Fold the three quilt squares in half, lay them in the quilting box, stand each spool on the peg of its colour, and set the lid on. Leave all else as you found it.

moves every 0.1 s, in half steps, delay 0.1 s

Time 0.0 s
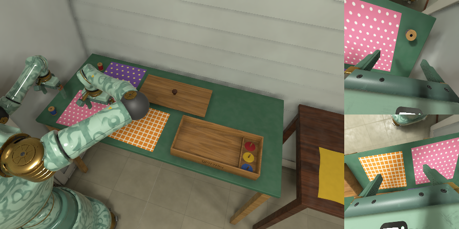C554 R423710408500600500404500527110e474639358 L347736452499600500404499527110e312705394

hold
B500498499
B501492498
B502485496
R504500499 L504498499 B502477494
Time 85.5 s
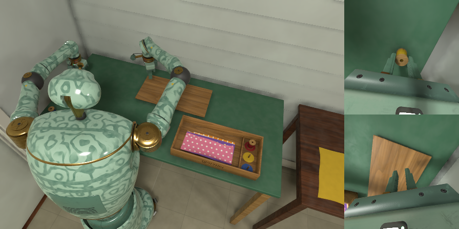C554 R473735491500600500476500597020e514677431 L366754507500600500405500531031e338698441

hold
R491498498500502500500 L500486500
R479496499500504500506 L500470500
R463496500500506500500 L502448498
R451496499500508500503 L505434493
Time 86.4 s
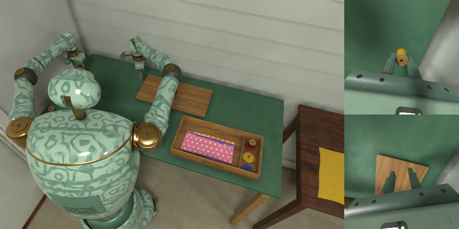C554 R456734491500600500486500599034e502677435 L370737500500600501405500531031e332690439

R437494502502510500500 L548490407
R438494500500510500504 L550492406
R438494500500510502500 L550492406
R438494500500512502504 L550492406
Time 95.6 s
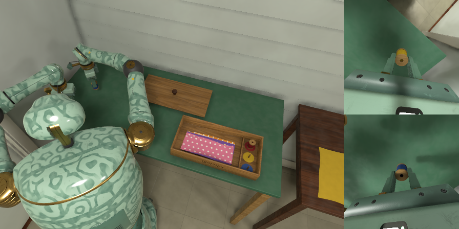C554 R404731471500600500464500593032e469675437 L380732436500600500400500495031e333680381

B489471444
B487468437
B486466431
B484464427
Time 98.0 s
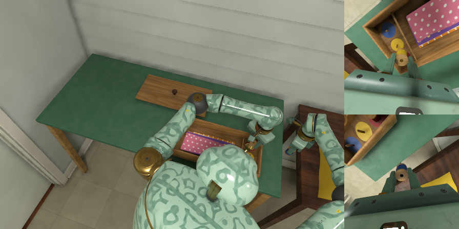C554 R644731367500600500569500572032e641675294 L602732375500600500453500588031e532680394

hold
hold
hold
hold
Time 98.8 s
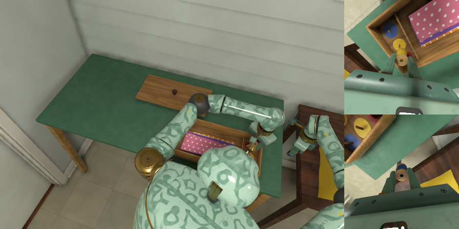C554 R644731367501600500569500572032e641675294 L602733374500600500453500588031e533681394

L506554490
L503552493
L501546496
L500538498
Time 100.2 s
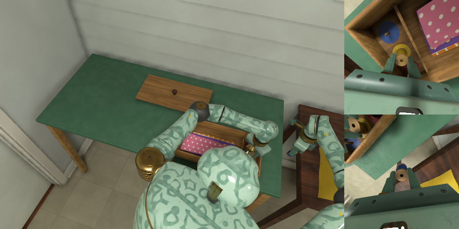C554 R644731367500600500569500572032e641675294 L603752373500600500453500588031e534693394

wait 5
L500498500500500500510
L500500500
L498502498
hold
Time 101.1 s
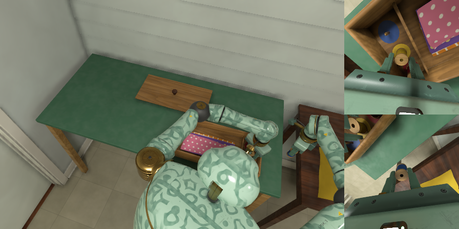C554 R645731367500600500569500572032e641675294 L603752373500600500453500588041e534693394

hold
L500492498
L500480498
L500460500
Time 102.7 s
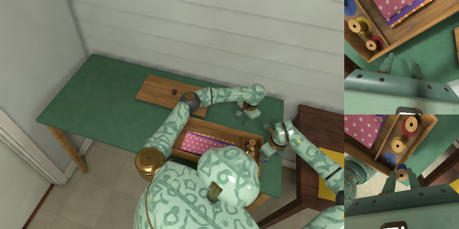C554 R605732358501600500587499549032e640674294 L594736415500600499453501588041e523687401

R452498488500510502500 L488496548
R473498492 L494496526
R489498496
hold
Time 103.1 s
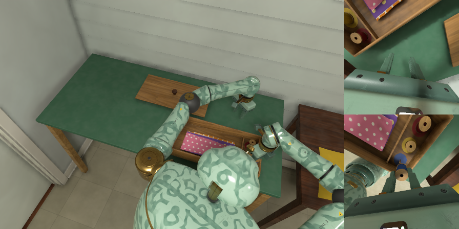C554 R598732357500600500589500545032e640674296 L592735422500600499453501588041e524687401

L500500498
hold
R498512498
R494530499
R492544500
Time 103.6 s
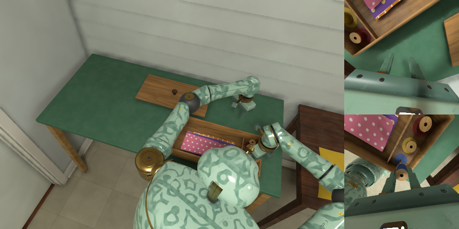C554 R598733357500600500589500545032e640676296 L592735422500600500453500588041e523687401

R494550499
R496548499
R498540498
R500532498
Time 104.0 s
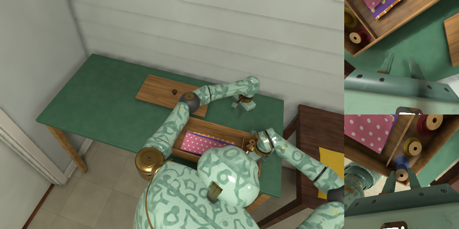C554 R597744357500600500589500545032e640682298 L592735422500600500453500588041e524687401

R500530498
R500526498
R500520500
R500512500
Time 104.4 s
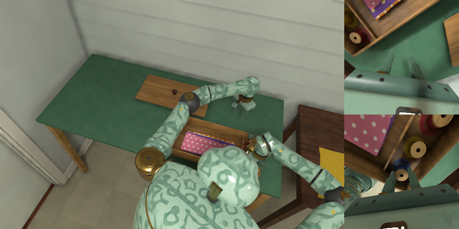C554 R597750357500600501589500545032e640685298 L592735422500600500453500588041e524687401

hold
R500500498
hold
R500500498500500498510
hold
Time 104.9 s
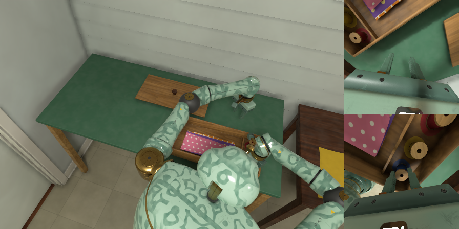C554 R597751357500600500589500545042e640686298 L592735422500600500453500588041e524687401

R498500500500500500500
hold
R500498498
R500490498 L493498504
R500478500 L484498510
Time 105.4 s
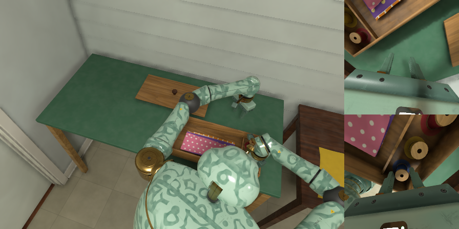C554 R597751357500600500589500545042e640685298 L592735422500600500453500588041e523687402

R498456500 L464496523
R498436500 L446496535500500500503
R500430500500494500500 L432494544
R504438499500486500500 L428496545
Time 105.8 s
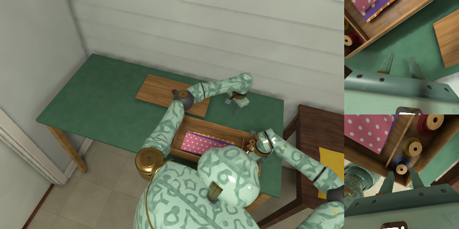C554 R597739357500600500589500546042e640678297 L582735429500600500453500588044e514687406

R507450496500476500500 L427496548
R509462496498468500500 L427496548500502500500
R510470498498464500500 L429494547
R510472498500464500500 L427494548500500500504
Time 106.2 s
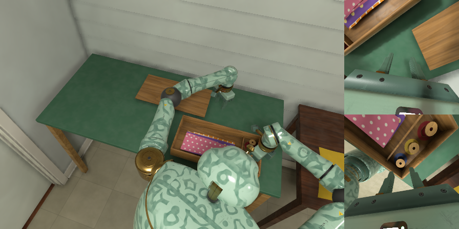C554 R599730357500600500576500564042e639672295 L566734440500600500454500589044e501688410

R510474498500464500500 L427496548
R510474498500464500500 L427496548
R512474497500464500500 L427494548
R512472497500462500500 L427494548
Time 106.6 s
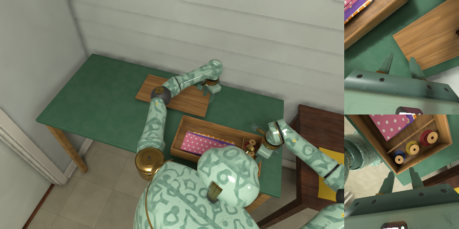C554 R602725356500600500556500583042e639668293 L551733450500600500454500589044e490689411

R509472496500464500500 L429494547502502500500
R509472496500464500500 L427496550502502500504
R509472496500464500500 L427496548
R510472498500464500500 L429496547500500502500
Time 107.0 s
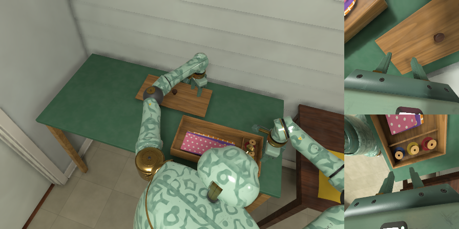C554 R604719356500600500532500595042e639664291 L535733460501600500455500589053e483689412

R512472497500464500500 L427494548
R512472497500462500500 L427494548
R509474496500464500500 L429496547
R510474498500466500500 L432496544500500500503
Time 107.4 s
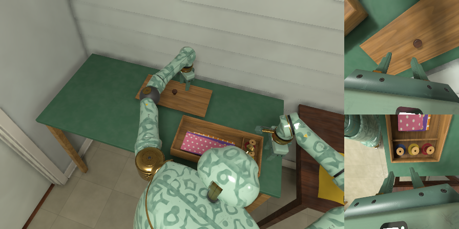C554 R606713355500600500505500600042e638660290 L520732471500600500455500589053e480689411

R508480498500472500500 L444496535
R505486497500480500500 L461496525
R503490497500490500500 L479496515
R502496498500496500500
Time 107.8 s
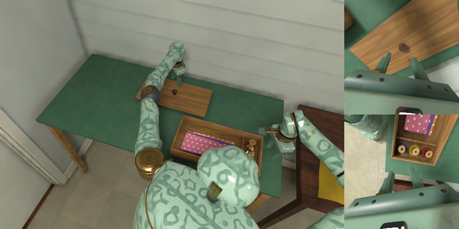C554 R607710355500600500489500599042e637658288 L511731477500600499455501589056e482688411

hold
hold
hold
hold
L500520498
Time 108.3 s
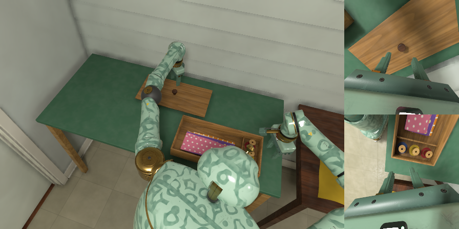C554 R608710355500600500489500599042e637658288 L511731477500600500455500589056e482688411

L500542498
R498498500 L500564498
L500576500
L500574498
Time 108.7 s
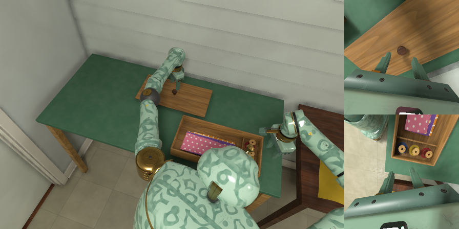C554 R607710355500600500489500599042e637658289 L511744477500600500455500589056e480695412

L500562498
L500544498
L500532500
L498516500
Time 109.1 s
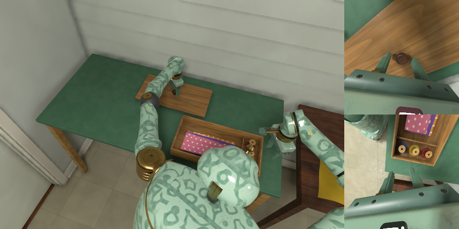C554 R607710355500600500489500599042e637658289 L511755477500600500455500589056e480700411

hold
hold
L500498498502500500460
L500498498502500500460
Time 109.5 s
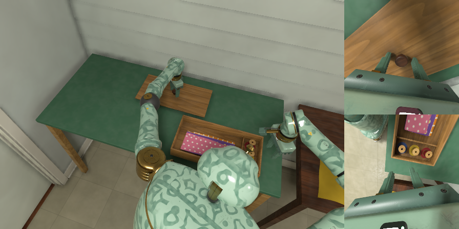C554 R607710355500600500489500599042e637658289 L511756477500600500455500589035e479700411

L500498498500500500464
hold
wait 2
L500490500
L500478500
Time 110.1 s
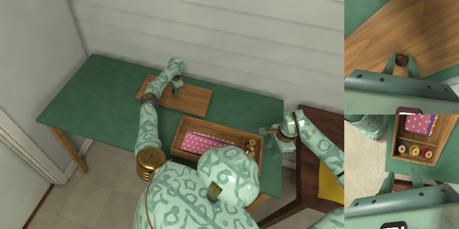C554 R607710355500600500489500599042e637658289 L511755477500600500455500589031e479700411

L500452498
L499430496e497464503
L503412493
L507410486
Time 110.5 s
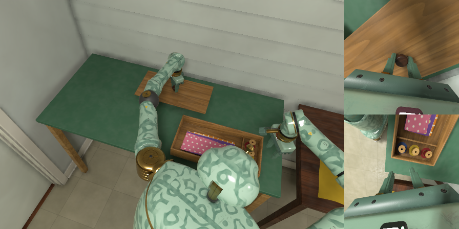C554 R607710355500600500489500599042e637658289 L511742476500600500455500589031e479694411

L521430465
L532456443
L542478423
L549490409
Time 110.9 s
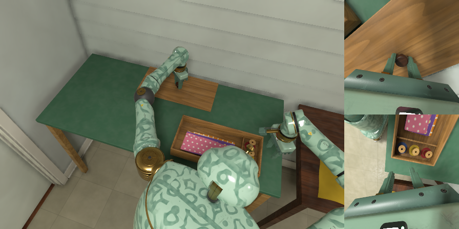C554 R607710355500600499489500599042e637658289 L517732466500600501454499589031e472690411

L554496404
L554496404
L554496404
L552496404
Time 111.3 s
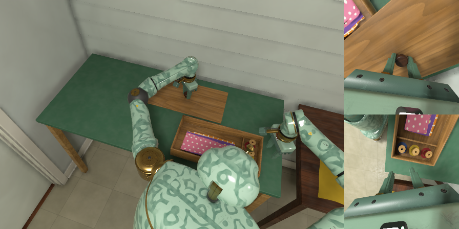C554 R607710355500600499489500599042e637658289 L529732446500600501454499589031e467690410

L554496404
L556496403
L554496405
L554496404
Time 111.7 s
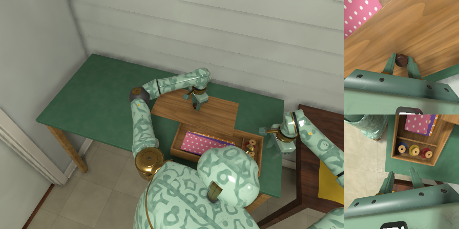C554 R607710355500600499489500599042e637658289 L540732426500600501454499589031e470688410

L554496404
L554496405
L554496404
L552496406
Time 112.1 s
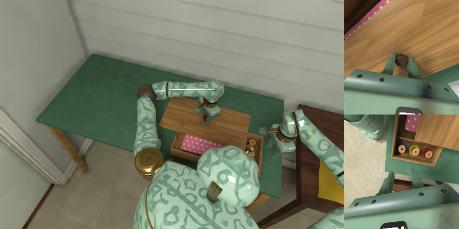C554 R607710355500600499489500599042e637658289 L550731409500600501454499589031e477686411

L552496406
L549500411
L539508429
L528514451
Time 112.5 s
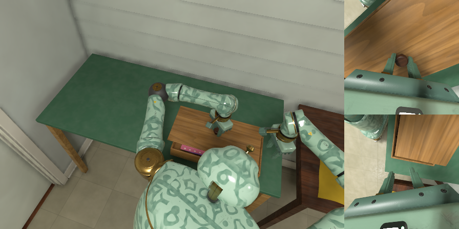C554 R608710355500600500489500599042e637658289 L562732389500600501455499589031e493682411

L514516472
L504514489
L500508498
hold
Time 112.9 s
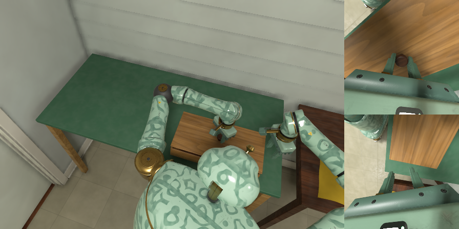C554 R607710355500600500489500599042e637658289 L564736385500600500455500589031e496684410

hold
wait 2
L500500498500500502500
L500504498502498502500
L500508498
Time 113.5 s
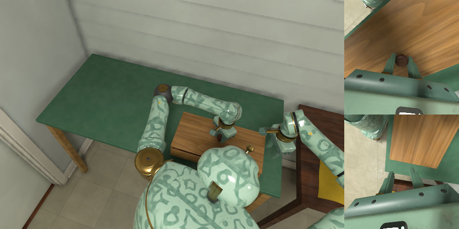C554 R607710355500600500489500599042e637658289 L564736385500600501455499589031e496684410

L499508496
L498508498
L498508498
L500508498
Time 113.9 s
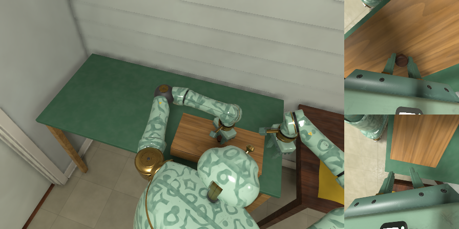C554 R607710355500600500489500599042e637658289 L564739385500600501454499589031e496685410

L500506498
L500506498
L498508498
L498508498
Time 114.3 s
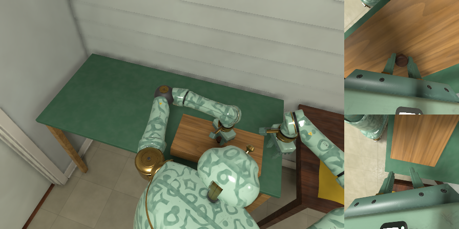C554 R607710355500600500489500599042e637658289 L564741385500600501454499589031e496687411

L500496498500500500500
hold
hold
hold
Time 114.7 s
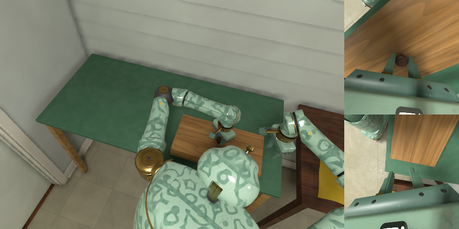C554 R607710355500600500489500599042e637658289 L564741385500600501454499589031e496687411

hold
hold
L498498498500500500525
L498498498502500502500
hold
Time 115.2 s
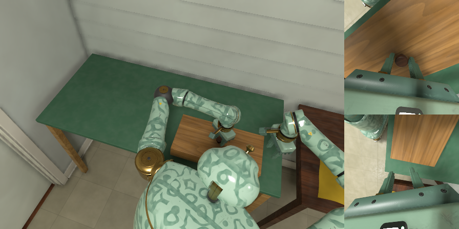C554 R607710355500600500489500599042e637658289 L564741385500600502454499589056e496686411

hold
hold
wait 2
L500492500
L500482500
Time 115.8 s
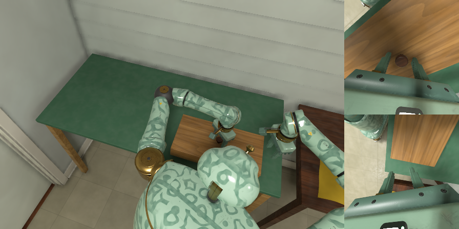C554 R607710355500600500489500599042e637658289 L564740385500600502454498589056e497686411

L500462498
L500442498500500500510
L500426498
L500416498498498500513
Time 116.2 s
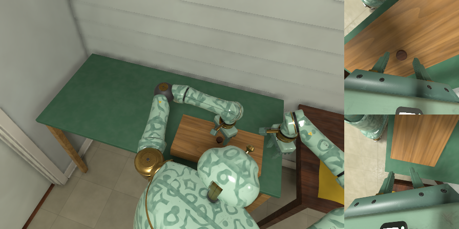C554 R607710355500600500489500599042e637658289 L564729385500600502454498589066e496678409

L500414498
L500414498498500500503
L500428498
L500450498
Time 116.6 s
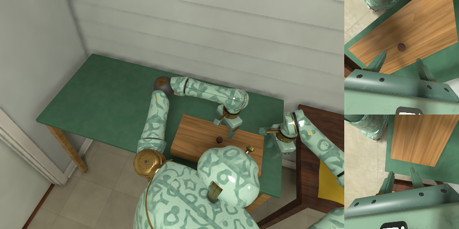C554 R607710355500600500489500599042e637658289 L564712385500600500454499589079e496667406

L498474498
L498490500
hold
hold
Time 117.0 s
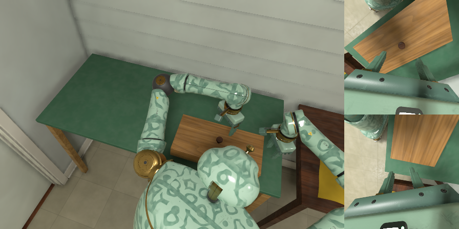C554 R607710355500600500489500599042e637658289 L564709385499600500454499589079e496664406

L500500498
hold
hold
hold
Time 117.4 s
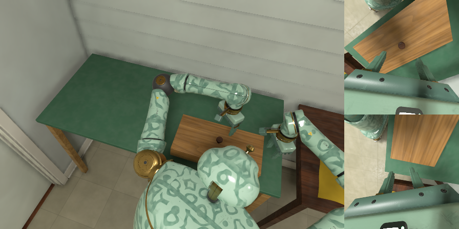C554 R607710355500600500489500599042e637658289 L564709385499600501454499589079e496664406

hold
hold
hold
hold
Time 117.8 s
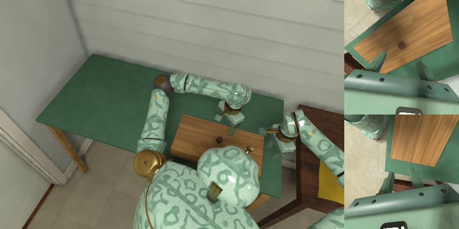C554 R607710355500600500489500599042e637658289 L564709385499600501454499589079e496664406

done
